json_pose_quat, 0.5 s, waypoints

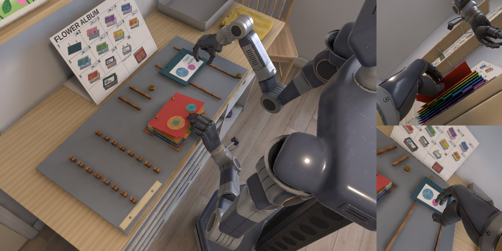R 520 -262 128, 0 0 -100, 100 -1 0, 30, tips 15 24 124, 23 69 125, 7 69 125, -10 40 66, -22 39 59. L 421 -8 85, 100 -4 -1, 0 11 -99, 2, tips 15 -38 124, 21 -56 125, 5 -54 125, -10 -43 56, -22 -42 51. Base. Camera 161 547 941, 24 -51 -83, -85 -53 7
{"right": {"position": [0.520, -0.262, 0.128], "rotation": [0.000, 0.710, 0.704, 0.002], "gripper": 0.030, "thumb": [0.015, 0.024, 0.124], "index": [0.023, 0.069, 0.125], "middle": [0.007, 0.069, 0.125], "ring": [-0.010, 0.040, 0.066], "little": [-0.022, 0.039, 0.059]}, "left": {"position": [0.421, -0.008, 0.085], "rotation": [0.515, -0.462, 0.540, -0.479], "gripper": 0.002, "thumb": [0.015, -0.038, 0.124], "index": [0.021, -0.056, 0.125], "middle": [0.005, -0.054, 0.125], "ring": [-0.010, -0.043, 0.056], "little": [-0.022, -0.042, 0.051]}, "base": [0.000, 0.000, 0.000]}

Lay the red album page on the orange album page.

{"right": {"thumb": [0.015, 0.025, 0.124], "middle": [0.007, 0.069, 0.126], "ring": [-0.010, 0.040, 0.065], "little": [-0.021, 0.039, 0.059]}, "left": {"position": [0.423, -0.008, 0.084], "rotation": [0.482, -0.502, 0.546, -0.467], "gripper": 0.015, "thumb": [0.015, -0.031, 0.124], "index": [0.023, -0.061, 0.125], "middle": [0.006, -0.061, 0.125], "ring": [-0.010, -0.041, 0.061], "little": [-0.021, -0.039, 0.057]}}
